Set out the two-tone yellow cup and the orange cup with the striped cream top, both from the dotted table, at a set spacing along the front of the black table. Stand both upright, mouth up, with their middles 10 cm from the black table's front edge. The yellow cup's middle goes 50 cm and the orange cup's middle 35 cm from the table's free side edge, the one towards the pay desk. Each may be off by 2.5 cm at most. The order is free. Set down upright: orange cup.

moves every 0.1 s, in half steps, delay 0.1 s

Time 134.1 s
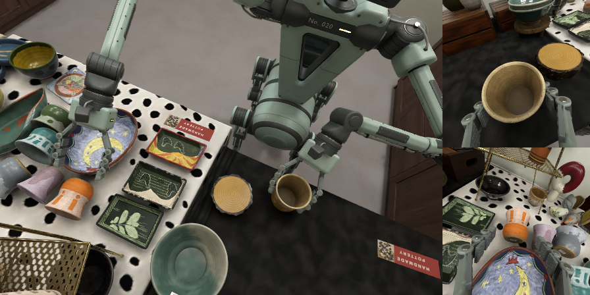C560 R426634310471562427404487526087e466568431 L555647297453564439421500561080e667622324

L500508500
hold
hold
R496512486 L500504500501500499535
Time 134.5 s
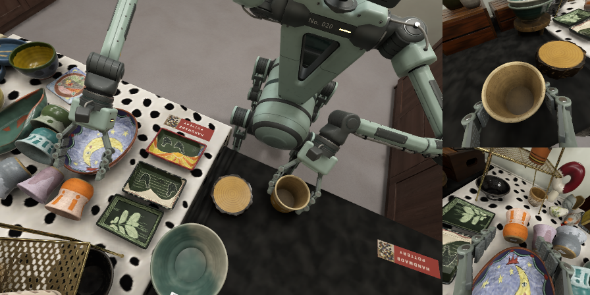C560 R426634309471562427404487526087e466568431 L555648296453564439421500561080e667622325

R493524472
R488534462
R485536457
R486536458 L500500500501500501500
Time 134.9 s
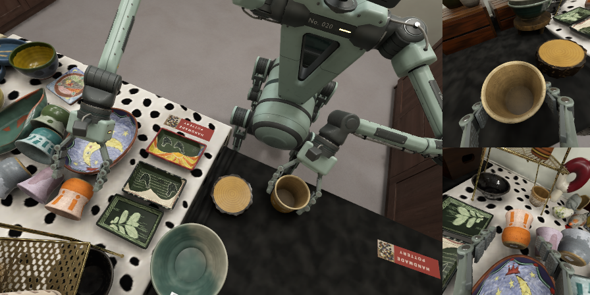C560 R424640303471562427404487526087e466571425 L555648296454564439421501561089e667622325

R487532464500500500460 L500498500
R487524472500500500460
R489516479499500501460e507512471 L501496501
R495508488e509498481 L506478508
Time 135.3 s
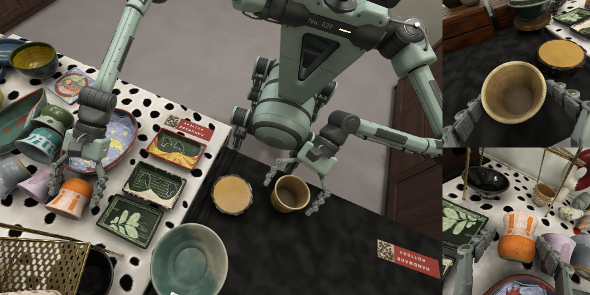C560 R421646296472563427404487526087e467579416 L555648296453565440421500561116e667622325

R500502497500502500460e504498493 L514456518
R500500503500500500460 L521434527
R500500500500500500490 L525422533
R500500500500500500490 L516420536509502502500
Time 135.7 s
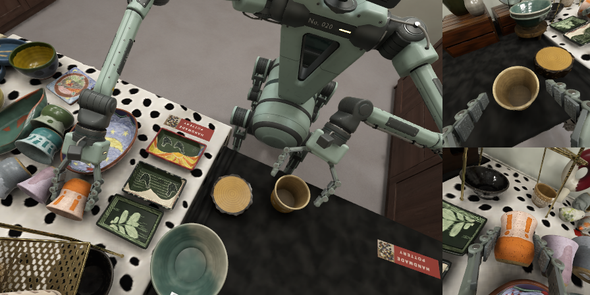C560 R421647295471562427404487526069e468579414 L559637301453564439421500561116e669618324

R500500500500500500490 L508424536519504506500
L500436533528504511500
R500496500 L492452527532504512500e500482497
R500476500 L482460524533506514500e497486497
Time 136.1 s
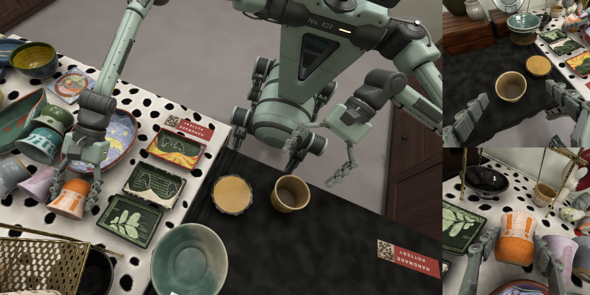C560 R421647295471562427404487526069e468579414 L560622309448570451423485562116e670612323

R499448499 L473462527533506514488
R503422497 L469464529532506515500
R508408500500496497500 L466468526532506515500
R523402507497490492500 L466468523533506514500
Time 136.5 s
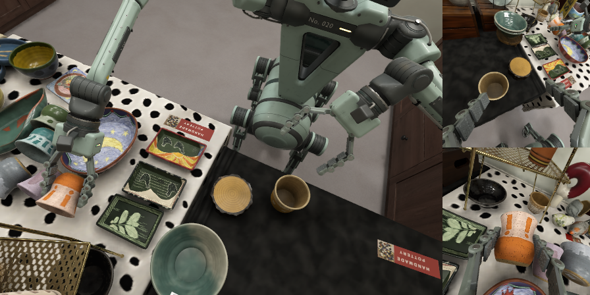C560 R421635294472562427404487526069e468575415 L554614315438574472428462559112e667609322

R538404518495486488500 L467466525533506514500
R560420529494484486500 L467464525532506515500
R577438537495482485500e485494567 L469464523532506515500
R587456543495482485500e484504572 L470464524533506514500
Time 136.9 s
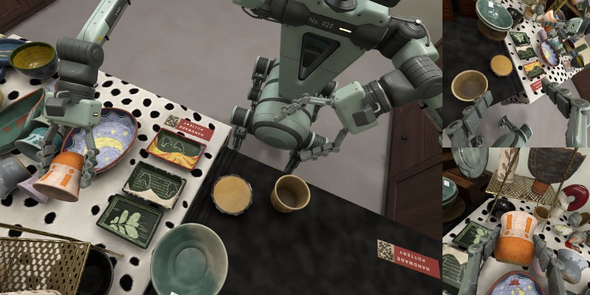C560 R432616299485562423401496516069e466570426 L547606320430571494436441549104e661610321

R595472547493482483500 L472464523533506514500
R599478548493480483500 L472462523532506515500
R598480550496480483500 L472460523532506515500
R598480550496482483500 L473460521533506514500
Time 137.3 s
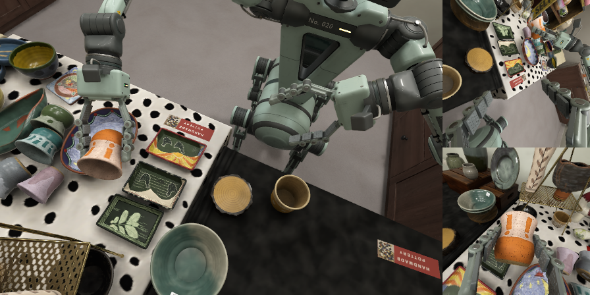C560 R452609309503559419400508502069e463572441 L541598325423562515445424535104e655613320

R599482551495482482500 L473460521531506514500
R599482551495480482500 L472458523526504513500
R598482550493480483500 L472458523522502509500
R598480550495482485500 L482474514512502505500
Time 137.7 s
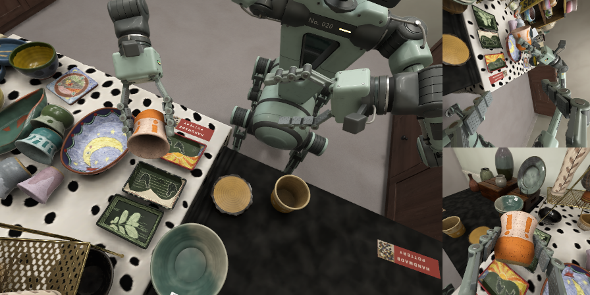C560 R474605320521554418403520488069e462577454 L534589330419550530453413518104e648615320

R598482550496482483500e496538537
R601482549495480482500
R598482550495480482500
R593480548495482485500
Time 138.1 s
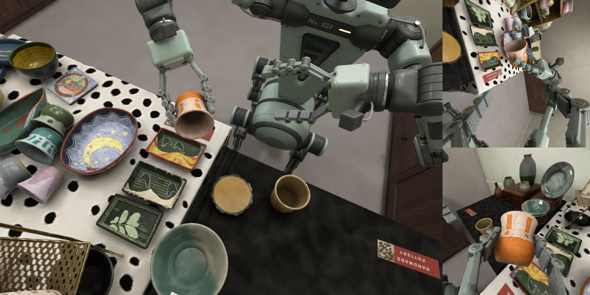C560 R495601331538546420408531475069e461584463 L533587331418548533455412515104e645614320

R586482545495486488500
R572486537498490490500 L500500500
R554490529500492494500
R529496515500496497500
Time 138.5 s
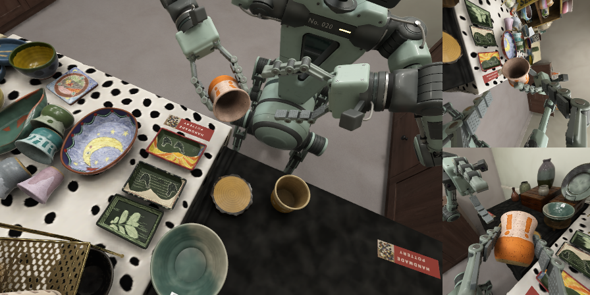C560 R512597340548541423414537466069e462589468 L533587331418548533455412516104e646615320

hold
hold
R500500500
L499502501
L483508507
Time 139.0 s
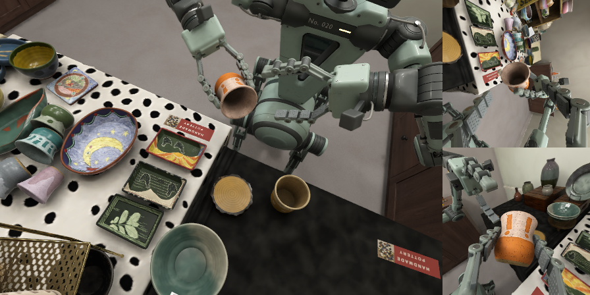C560 R514597341549541423414538465069e462589468 L533587331418548533455412516104e646614320

L464518513
L449528519501500501500
L443532522
L445530523
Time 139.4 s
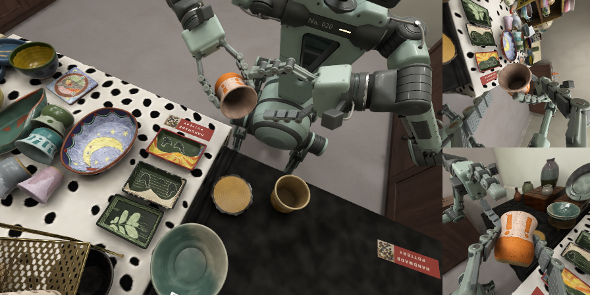C560 R515597341549541423414537465069e462589468 L526590334418547533455412515104e641616321

L449526521500500500500
L461522516
L472516510
L486510506
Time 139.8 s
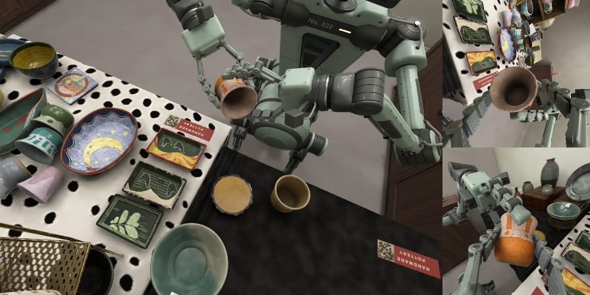C560 R514597341549541423414537465069e462589468 L515596338418547533455412515104e634618322

hold
hold
L501498499500500500460
L500498500500500500460
L500500500500500500460
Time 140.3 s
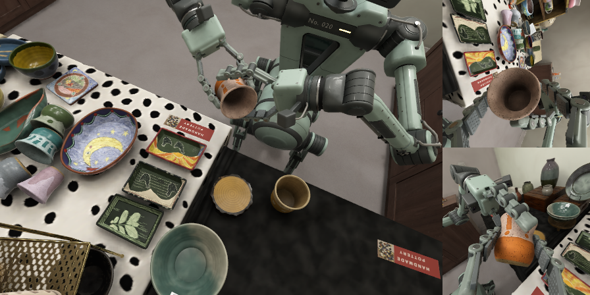C560 R514597341549541423414538465069e462589468 L513597339418547533455412515104e632618322

hold
hold
L500500500500500500460
L500498500500500500460
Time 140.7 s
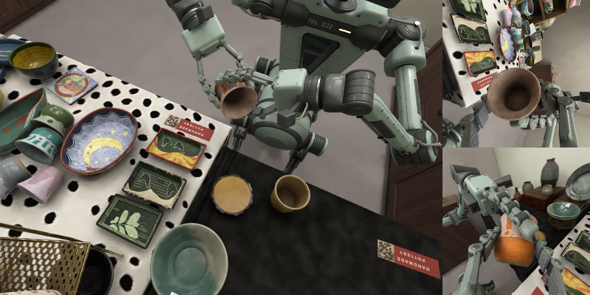C560 R514597341549541423414537465069e462589468 L513598339418547533455412515078e632618322

L500498500500500500460
R501500501500500500527 L500498500500500500490
L500500500500500500490
L500500500500500500490
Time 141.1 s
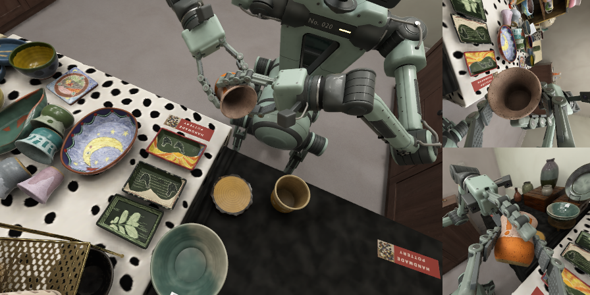C560 R514597341549541423414537465069e462589468 L513597339419548533455412515073e632618322

hold
hold
hold
hold
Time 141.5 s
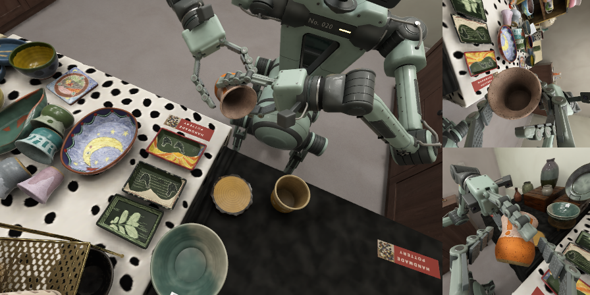C560 R515597341549541423414537465096e462589468 L513598339419548533455412515073e632618322

hold
R499500501
R491492513
R482484527 L503498497
R471478539 L507492480
R464476543 L516488458
